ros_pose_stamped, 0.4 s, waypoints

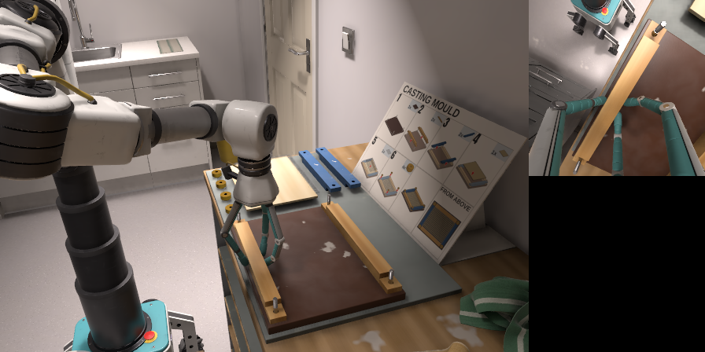R 384 -405 898, -1 1 -100, 100 -1 -1, 30, tips 0 -29 199, 17 10 198, -12 9 199. Base. Camera 236 -1099 1459, 21 86 -47, 96 -27 -6
pose: {position: {x: 0.3844, y: -0.4054, z: 0.8981}, orientation: {x: -0.710, y: -0.704, z: 0.001, w: 0.009}}
gripper: {position: 0.0301}
thumb: {thumb_x: 0.0000, thumb_y: -0.0288, thumb_z: 0.1995}
index: {index_x: 0.0174, index_y: 0.0098, index_z: 0.1982}
middle: {middle_x: -0.0123, middle_y: 0.0095, middle_z: 0.1991}
base: {forward: 0.0000, left: 0.0000, turn_left: 0.000}

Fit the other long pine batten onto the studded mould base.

pose: {position: {x: 0.3819, y: -0.4051, z: 0.8974}, orientation: {x: -0.710, y: -0.704, z: 0.001, w: 0.009}}
gripper: {position: 0.0309}
thumb: {thumb_x: 0.0000, thumb_y: -0.0300, thumb_z: 0.1995}
index: {index_x: 0.0184, index_y: 0.0100, index_z: 0.1983}
middle: {middle_x: -0.0132, middle_y: 0.0097, middle_z: 0.1991}
base: {forward: 0.0000, left: -0.0001, turn_left: 0.000}
